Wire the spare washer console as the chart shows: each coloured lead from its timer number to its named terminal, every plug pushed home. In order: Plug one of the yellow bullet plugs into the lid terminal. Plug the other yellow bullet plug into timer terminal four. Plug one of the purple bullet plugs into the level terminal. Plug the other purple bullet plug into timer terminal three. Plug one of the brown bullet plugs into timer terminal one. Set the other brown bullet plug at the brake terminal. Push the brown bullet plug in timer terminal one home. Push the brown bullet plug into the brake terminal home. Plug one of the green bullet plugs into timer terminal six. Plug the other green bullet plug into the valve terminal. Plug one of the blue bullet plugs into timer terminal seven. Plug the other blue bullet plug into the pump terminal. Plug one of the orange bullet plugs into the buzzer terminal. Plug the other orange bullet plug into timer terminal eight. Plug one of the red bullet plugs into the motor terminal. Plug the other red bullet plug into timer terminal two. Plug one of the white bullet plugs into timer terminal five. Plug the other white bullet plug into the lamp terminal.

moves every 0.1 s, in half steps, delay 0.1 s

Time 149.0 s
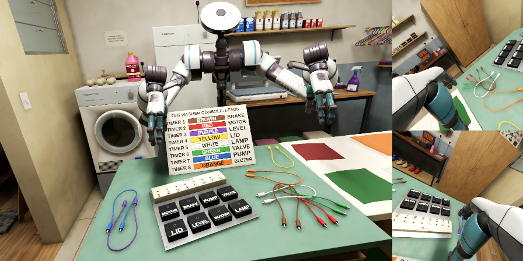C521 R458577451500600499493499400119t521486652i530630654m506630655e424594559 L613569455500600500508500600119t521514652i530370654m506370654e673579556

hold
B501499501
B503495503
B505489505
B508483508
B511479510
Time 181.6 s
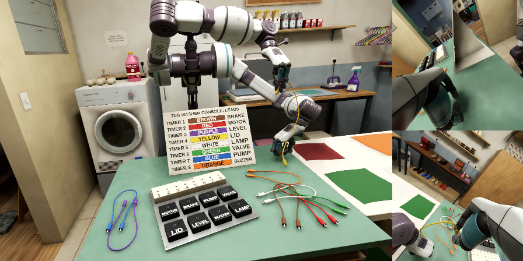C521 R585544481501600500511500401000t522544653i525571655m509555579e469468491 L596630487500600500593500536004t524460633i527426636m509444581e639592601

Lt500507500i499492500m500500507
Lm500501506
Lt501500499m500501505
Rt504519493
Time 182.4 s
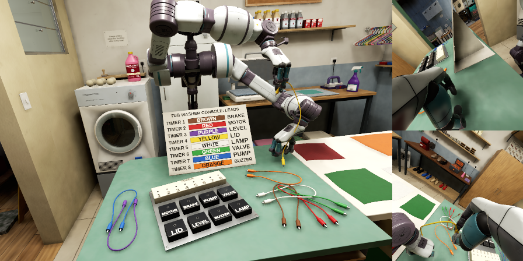C521 R585544481501600500511500401000t522544653i525571655m509555579e469468491 L596630487500600500593500536017t525468633i525415636m509446593e639592601

R500490498e499520490 L493496522
R500490500e499520490 L488494535
R500488500e497520490 L479490559
R500486500e498518492 L472482579500496500500e502492572
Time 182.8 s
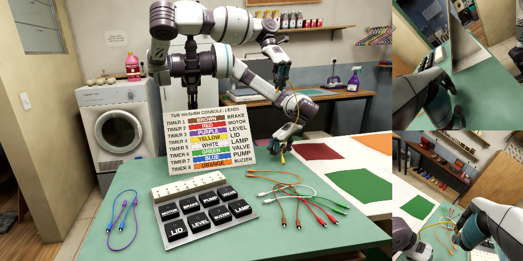C521 R585542481501600501511501401000t522544653i525571655m509555579e468473489 L594630492500600500593500536017t525468633i525415636m509446593e640591605

R500488502e500518492 L475478593504488502500e467532588
R500492502e500518492 L483478601506480504500e439560597
R500492500e500510496 L503474596510464507500t499500500e444542607
L525474587516448509500e458514610
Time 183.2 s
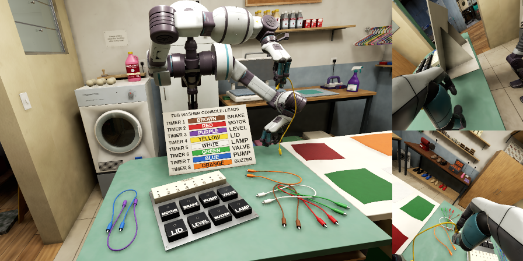C521 R585539481501600500511500401000t522544653i525571655m509555579e468476487 L589625511498600501590501544017t525468633i525415636m509446593e634596624

L544474568517440511500e473490601
L555476549515436513500e470492582
L560480533513436515500
L561482525511436517500
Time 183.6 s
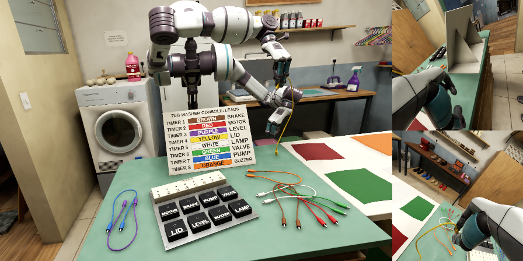C521 R585539481501600500511500401000t522544653i525571655m509555579e468477487 L597619526488599509564501577017t524468633i525415636m509446593e626597646

L559484511509436517500
L558488499507436516500
L555492485503438518500
L554494471501438518500
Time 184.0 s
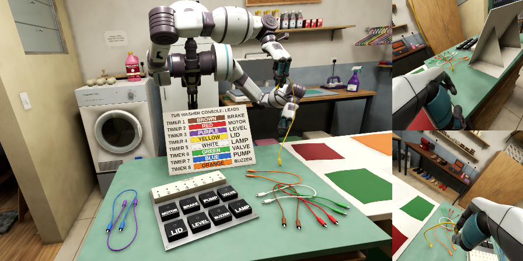C521 R585539481501600500511500401000t522544653i525571655m509555579e468477487 L609615529472596506521500598017t524468633i525415636m509446593e617601655

L551498449499436516500e467542474
L546502430497436516500e468550456
L539506416495438516500e469552442
L533508410493444514500
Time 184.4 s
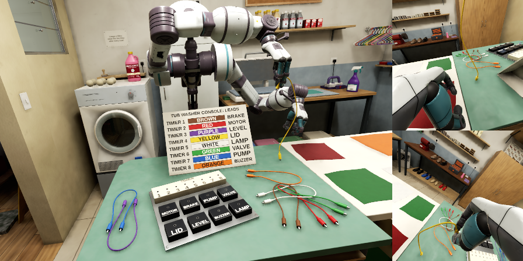C521 R585539481501600500511500401000t522544653i525571655m509555579e468477487 L619614518459591490474500597017t524468633i525415636m509446593e610610651

R500500500 L524506425494458508500
L515506451496472504500
L507504474496484502500
hold
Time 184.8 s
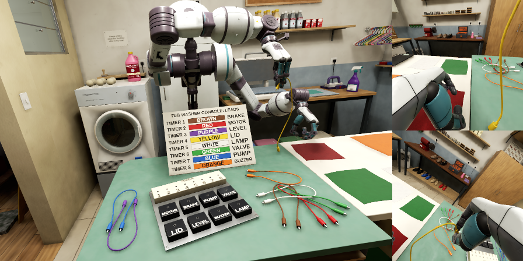C521 R585539481500600500511500401000t522544653i525571655m509555579e468477487 L624615503458587474445499584017t524468633i525415636m509446593e606617639

hold
hold
hold
hold
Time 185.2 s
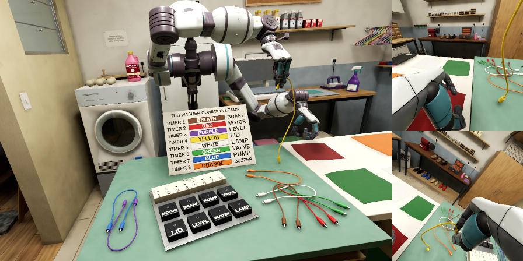C521 R585539481501600500511500401000t522544653i525571655m509555579e468477487 L625615502459586471443500582017t524468633i525415636m509446593e605618639

hold
Lt501501501i500499502
Lt501508510i498490512
Lt501520518i496473518
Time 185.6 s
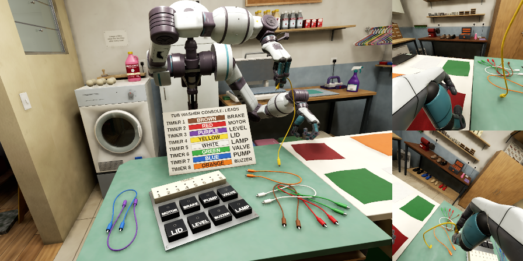C521 R585539481501600500511500401000t522544653i525571655m509555579e468477487 L625615501459586471443500582019t524469634i525414637m509446593e605618639

Lt501533518i497465514
Lt498535508i499470504
Li501486500
Lt497511499i500493499
